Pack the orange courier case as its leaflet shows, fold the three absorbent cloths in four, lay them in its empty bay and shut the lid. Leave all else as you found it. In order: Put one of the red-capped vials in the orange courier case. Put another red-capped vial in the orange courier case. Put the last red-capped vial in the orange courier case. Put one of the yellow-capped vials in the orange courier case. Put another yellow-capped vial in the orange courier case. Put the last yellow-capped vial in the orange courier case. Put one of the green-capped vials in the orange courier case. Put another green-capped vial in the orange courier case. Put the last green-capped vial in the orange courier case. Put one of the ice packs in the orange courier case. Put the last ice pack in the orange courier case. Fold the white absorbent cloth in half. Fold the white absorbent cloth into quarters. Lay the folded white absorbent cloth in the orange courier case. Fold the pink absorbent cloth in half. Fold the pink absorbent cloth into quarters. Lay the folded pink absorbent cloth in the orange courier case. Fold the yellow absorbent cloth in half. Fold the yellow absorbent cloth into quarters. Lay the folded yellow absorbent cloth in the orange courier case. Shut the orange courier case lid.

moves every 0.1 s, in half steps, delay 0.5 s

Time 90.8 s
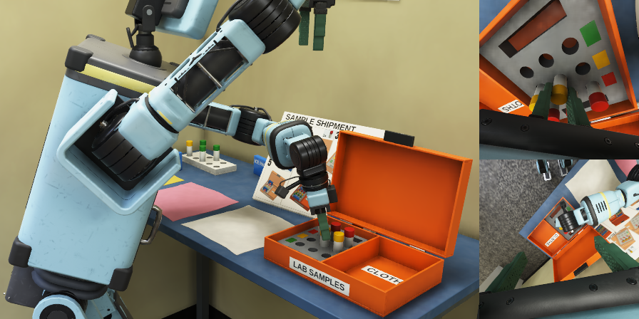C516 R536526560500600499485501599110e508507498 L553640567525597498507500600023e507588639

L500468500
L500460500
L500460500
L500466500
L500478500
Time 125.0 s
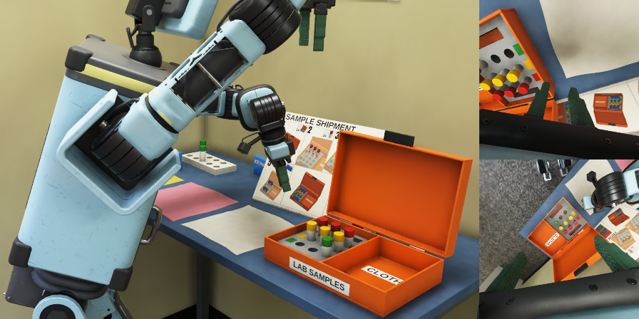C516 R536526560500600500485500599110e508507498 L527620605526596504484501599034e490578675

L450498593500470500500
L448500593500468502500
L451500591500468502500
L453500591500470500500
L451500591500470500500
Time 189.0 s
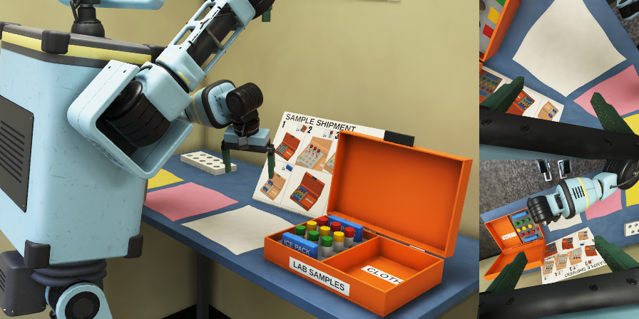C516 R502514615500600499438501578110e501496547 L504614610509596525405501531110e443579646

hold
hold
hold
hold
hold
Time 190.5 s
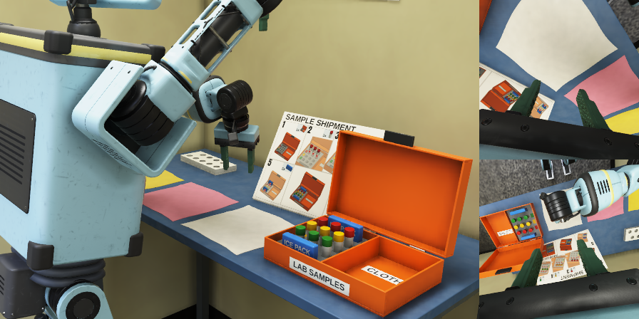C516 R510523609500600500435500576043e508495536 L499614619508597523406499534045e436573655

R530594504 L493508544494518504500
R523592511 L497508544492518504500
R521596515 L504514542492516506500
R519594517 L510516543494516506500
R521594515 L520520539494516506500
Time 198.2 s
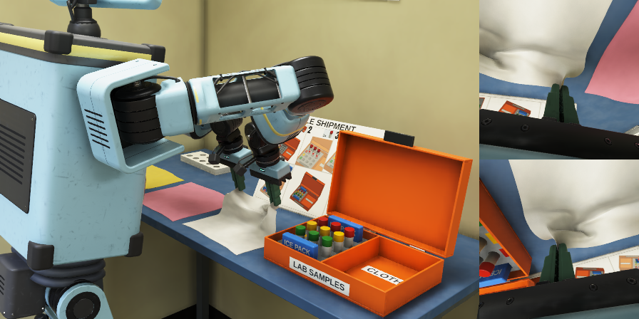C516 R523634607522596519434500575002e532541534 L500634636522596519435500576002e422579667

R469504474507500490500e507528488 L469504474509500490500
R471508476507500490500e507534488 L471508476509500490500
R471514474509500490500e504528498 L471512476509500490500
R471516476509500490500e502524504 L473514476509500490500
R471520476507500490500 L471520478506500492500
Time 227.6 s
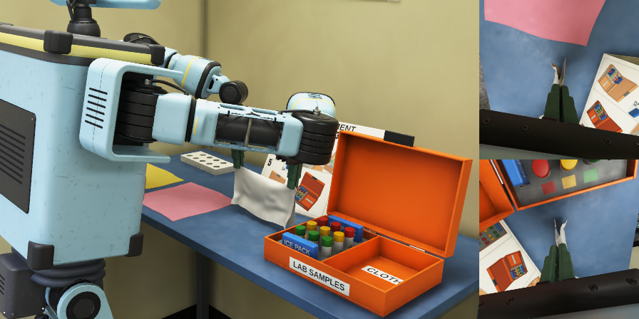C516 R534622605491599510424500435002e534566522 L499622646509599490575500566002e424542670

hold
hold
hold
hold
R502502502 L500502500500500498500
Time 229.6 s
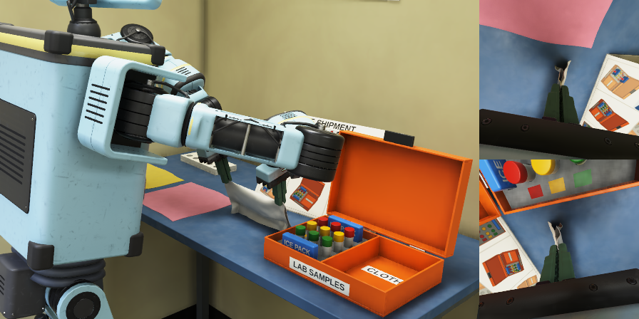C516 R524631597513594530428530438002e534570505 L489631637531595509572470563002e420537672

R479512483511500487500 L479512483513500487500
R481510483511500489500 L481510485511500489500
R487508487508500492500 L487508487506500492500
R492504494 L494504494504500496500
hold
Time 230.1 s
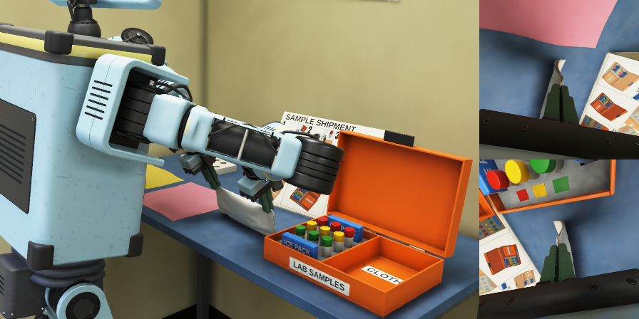C516 R517633590525588540433546442002e533574498 L482633631543588519567455559002e421540672

hold
hold
hold
R496508498504500494500 L494508496504500496500
R492516494507500490500 L490516491507500490500
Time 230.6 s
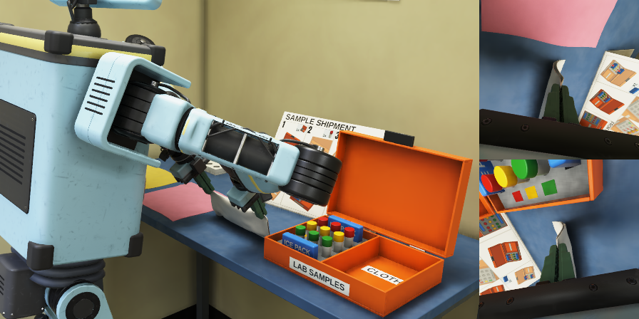C516 R514635588530584545436553444002e531577494 L479635628548584524564447556002e423544671

R489522487509500488500 L489522489509500488500
R487522487511500487500 L487522489511500487500
R485524487513500487500 L485524487513500487500e511552491
R485526487513500487500 L485526487513500487500e502568494
R485530485511500487500 L485530487513500487500e496576496
R483534485511500487500 L483534485511500487500e494580494
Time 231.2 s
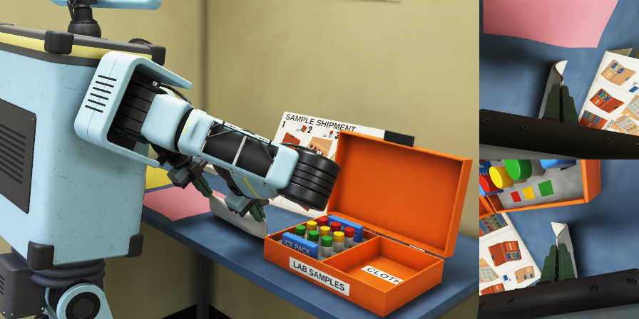C516 R512638586535580548439559447002e530580493 L477638627553580528561441553002e425548670

R483536485511500487500 L483536485511500487500e491582489
R483536485511500489500 L481538485511500489500e487582487
R485532485511500491500 L483532485511500491500e483572487
R487526489508500492500 L487526489508500492500e481558489
R492514494504500494500 L494514496504500494500e486532495
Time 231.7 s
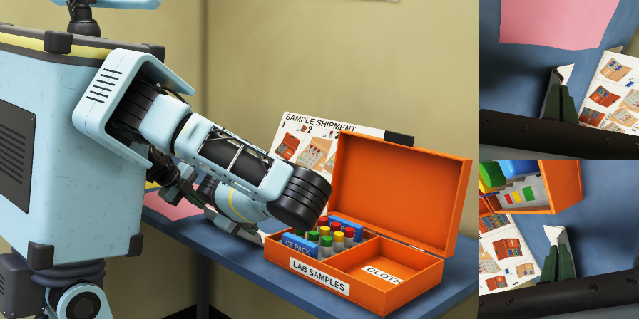C516 R508645582544569557447571454002e525588489 L473645623563569536553429546002e425567668

R498506498500500498500
L500500500
hold
hold
R500500500500500500510 L500500500500500500510
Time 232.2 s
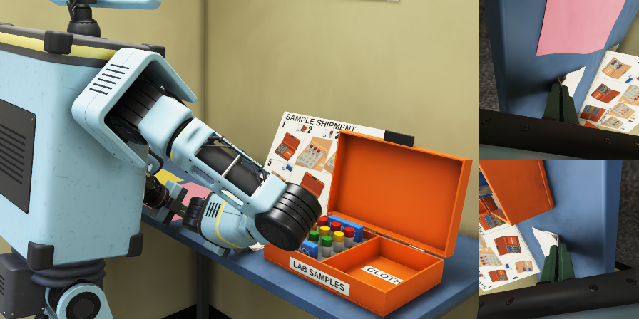C516 R504653579550561562454579460002e521595487 L469653620568561541546421540002e421584665

hold
hold
hold
R496504496 L498502498
R493498490 L492496494e488512505
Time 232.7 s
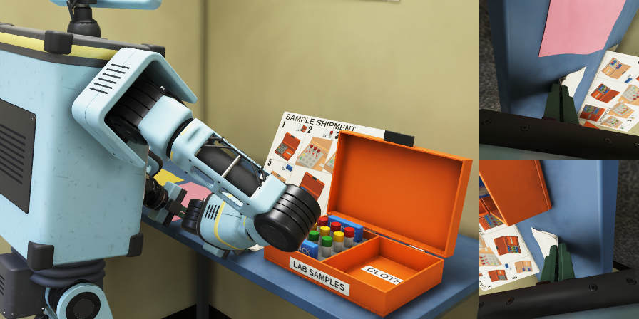C516 R504653579550561562454579460004e521595487 L469653620568561541546421540010e421584665

R487490483498500502531 L483486489498500502531e477520509
R485478481 L481476489e484510507
R487470485 L484470491
R492458492 L490460493
R498450496e510480497 L496450498
R500454500e512480501 L500454500
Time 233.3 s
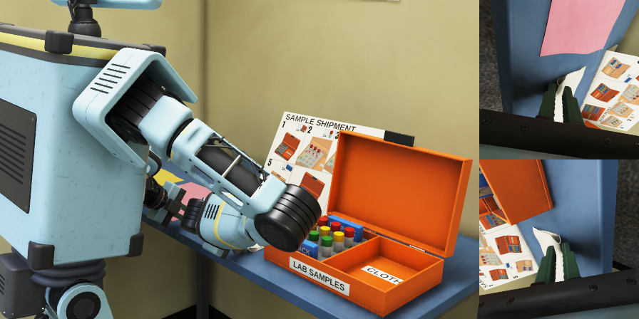C516 R503652578550561562454579460014e521594486 L467651618568561541547421541013e419586666

R500468500 L498468500
R500484500 L500482500
hold
hold
hold
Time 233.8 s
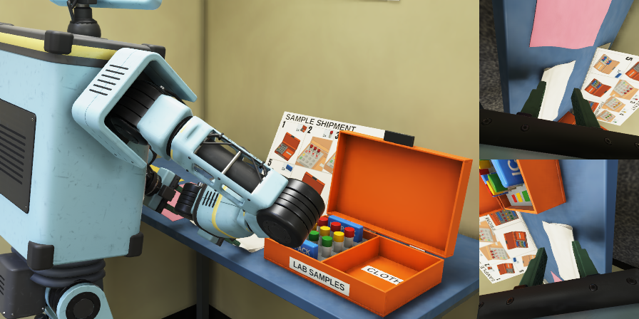C516 R501639575550561562454579459042e523590484 L465639617568561540547421541042e419582668

R500500502502502504500 L506502502500504504500
R498500504504506508500 L512502503500508508500
R496500508505510512500 L518500507499512514500
R495502510507514518500 L523500509499516518500
R495502510507516522500 L529502512499518522500
R493502510507516524500 L531504512496520526500e501446516
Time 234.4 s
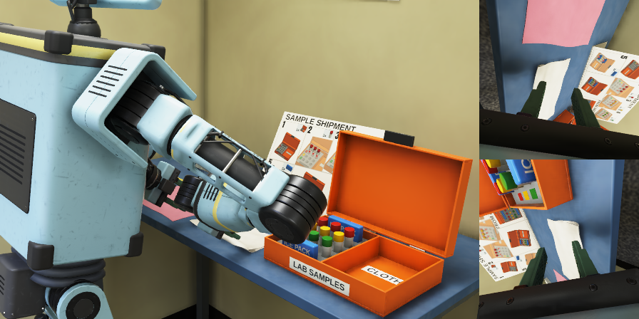C516 R501638575550561562453579460042e523589484 L465638617568562540547422541042e419581669

R493500512508518527500 L533502510496522526500e503444512
R493500514510518527500 L531500510496522526500e504450508
R493502514509518525500 L529500510496522526500e504454504
R493504514509518525500 L530502508496522526500e508458498
R493502516509518525500 L532502506498522526500e514460493
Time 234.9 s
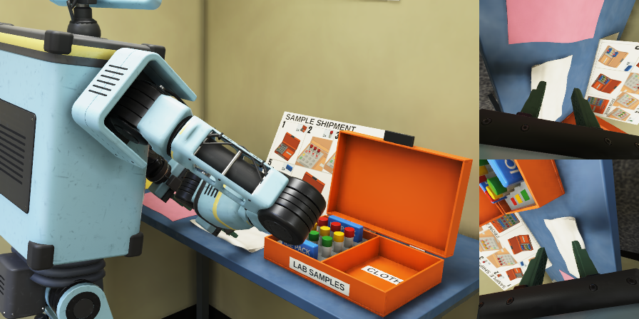C516 R500638578546566559435570472042e523591486 L472639620560574529567433532042e418570673

R493502516508518527500 L530504504498522526500e519464489
R493502516508518527500 L528504502496520526500e521468485
R491502516509518525500 L528504502497520524500e523474481
R491502517509518525500 L528504500497522524500
R491504517507518524500 L526504498497524524500
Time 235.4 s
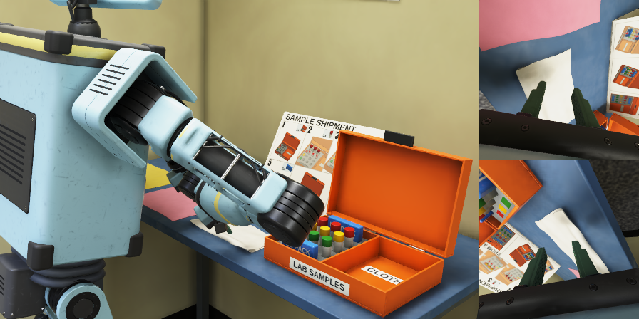C516 R498639581540571558417555489042e522593488 L480639622547586517585450518042e421557673

R493504516503522520500 L524502497497528518500
R493504516497526516500 L522502495497530514500
R493504516495528516500 L520504493495530512500
R493504516495528516500e493522546 L520504493495532512500
R493506516495528514500e493520546 L520506493497532514500
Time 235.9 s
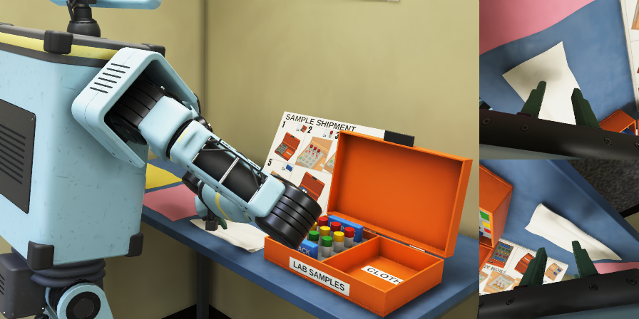C516 R496639586532576557406533509042e521596491 L488640622528596507596472500042e427551668

R493504516495528514500 L521506491497530514500
R491504516495528516500 L519504491495530512500
R489506517495528516500 L519506491495530512500
R491506517495528516500 L521506491495530512500
R491506517495528516500 L521506491497532512500e526514467
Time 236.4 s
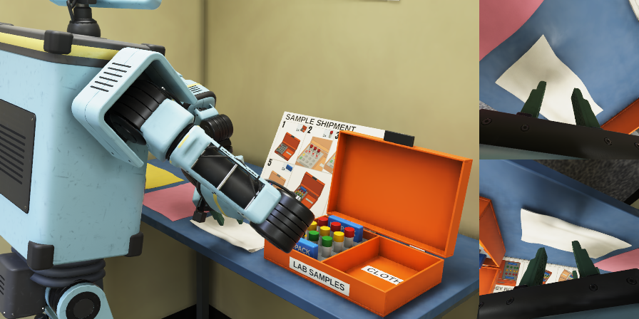C516 R494641590533582547407519532042e519603502 L494641621516599498595484473042e431553664

R489506517495528516500 L521506489497532512500
R489506519495528516500 L519504487495530512500
R491506517495524514500 L517504489495526512500
R491506516495520510500 L515504491497524510500
R493504512496516508500 L510504493498518506500
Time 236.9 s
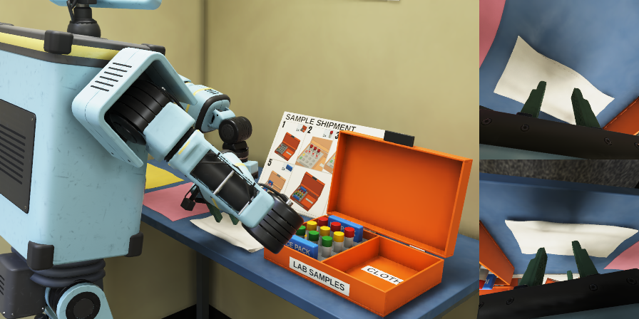C516 R491642595531589534417507556042e515609513 L500643619503600492584493447042e437558657

R496502506498510506500 L506502494500512504500
R498502502 L504502498
hold
R500500500500500500500
hold
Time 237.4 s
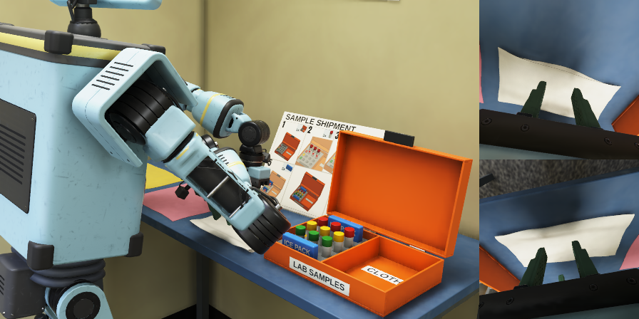C516 R489644600525594522433501574042e509613522 L505644615489599489567499426042e443563647

R500502500
R498510502 L500510500
R498518502 L500520500
R498524500 L498526498
R500526500 L498526498
R500528502 L500526500
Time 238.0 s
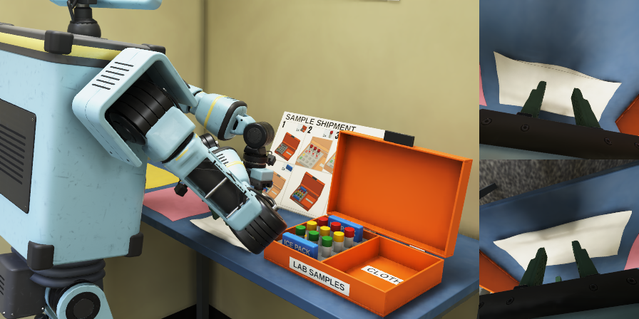C516 R489644600525595521434500575042e509613522 L506644615488599490566500424042e444564646

R498528502e498502494 L500526500
R498524500 L498526500
R500518502 L500520500
R500512500 L500512498
hold
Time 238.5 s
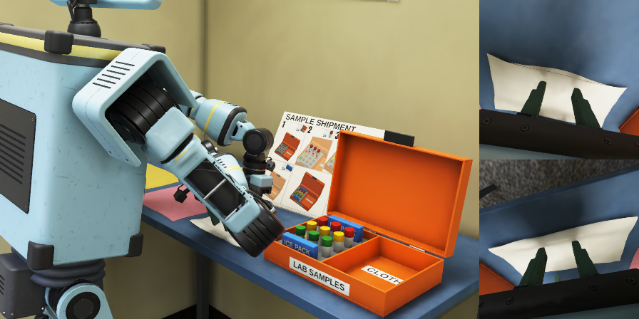C516 R488650601525595521434500575042e507615521 L505650615488599490566500425042e444568644

hold
hold
L500502500
R500504500500500500492 L500504500500500500490
hold
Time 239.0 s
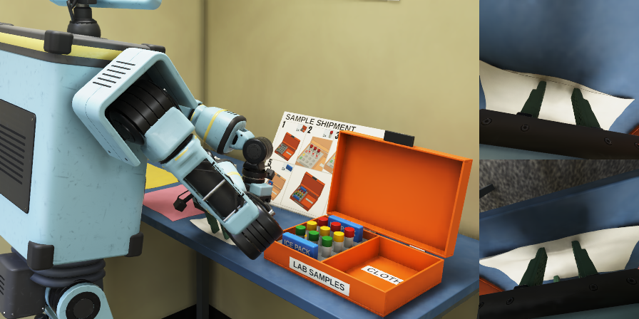C516 R488654601525594522434500575042e507615520 L505655615488599490566500425042e444571642

L500504502500500500505
R500504498498500500503 L500504502500500500504
hold
hold
R500504500500500500492 L500504500500500500492
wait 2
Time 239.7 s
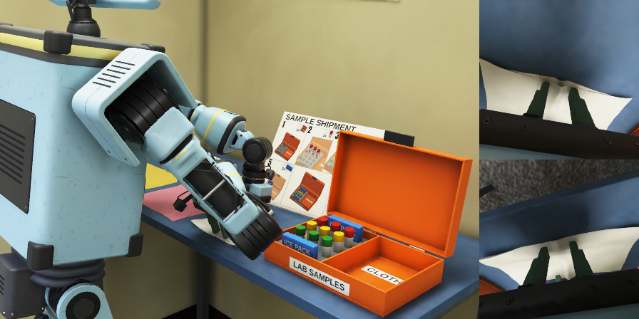C516 R488654601525594522434500575034e507615520 L505655615489599490566500425039e444571643

L498504502500500502503
R500504500498500500496 L498504502500500502496
L500504500
hold
hold
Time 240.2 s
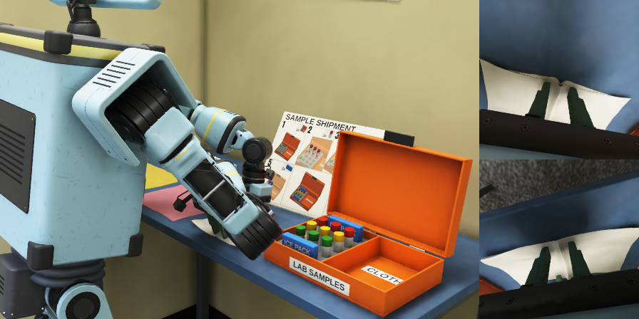C516 R488654601525594522434500575030e507615520 L505655615489599490566499425029e444571643

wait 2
R502504498500500500492 L500504500500500500493
hold
L500504502
hold
R500504500500500500494 L500504502500500500493
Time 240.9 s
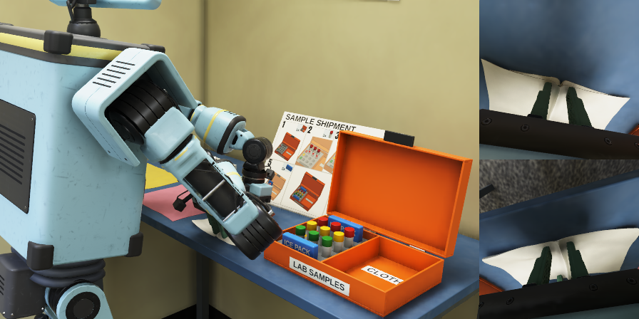C516 R488654601525594521434500576026e507615521 L505655615488599490566500425026e444571642

hold
hold
hold
R500504500498500502494 L500504500500500500495
hold
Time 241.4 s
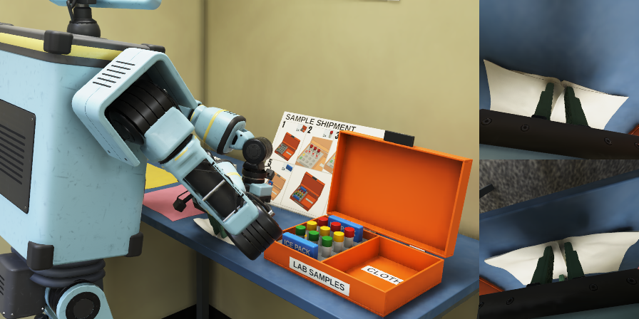C516 R488654601525594522435500576014e507615520 L505655615488599489566500425013e444571643

R502504500500500500500
hold
R500504500
hold
hold
hold
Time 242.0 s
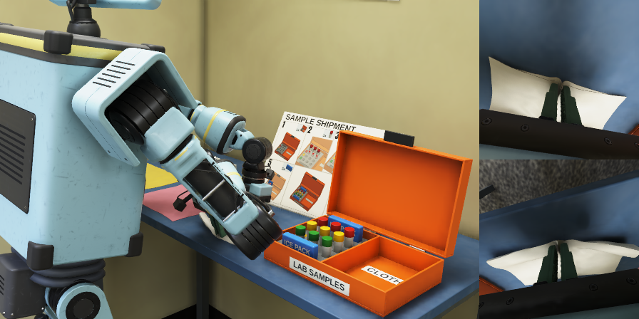C516 R488654601525594521435500576007e507615520 L505655615489599490566500425007e444571643

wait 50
R500496500 L500496502e504490498
R502486500500502500500 L500486502500502500500e504484502
R502480500500504500495 L500480500500504500495
R500480500 L498480500
R500478500500502500500 L500478500500502500500
R500476500500502500500 L500476500
R500470500 L500472500500502502500
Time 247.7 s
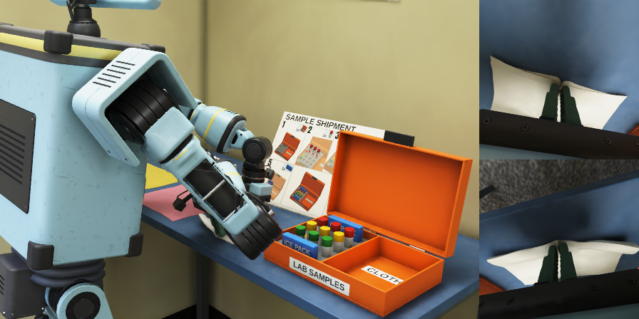C516 R488653601525594521435500576006e507615521 L505654615489599490565500424006e444569643

R500462500 L500466502500500502500
R502454500500498500500e515484517 L500456500500498500500
R502448500e525472519 L500448500
R504446500500498502500e531462520 L502446502500498500500
R504448500500496502500e535456520 L502446502500496500500
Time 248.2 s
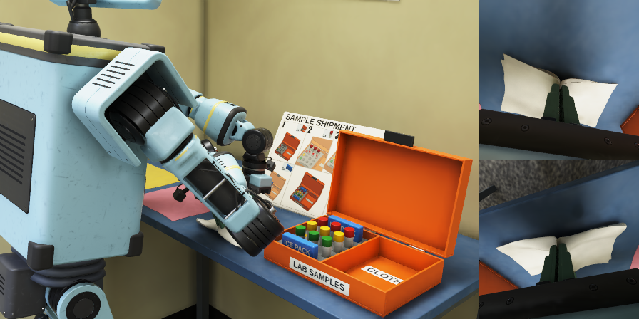C516 R488646601525594521436500577002e508614523 L505647615488599490563500423003e444565645

R506454496500492500500e535454514 L500452502500494502500
R510456497500488498500e536452506 L500454504500490500500
R514460497500480498500e538446494 L502458504500482498500
R514464495500472498500e541442484 L502464504502474498500
R519468491502470496500e540442474 L502468504502470496500
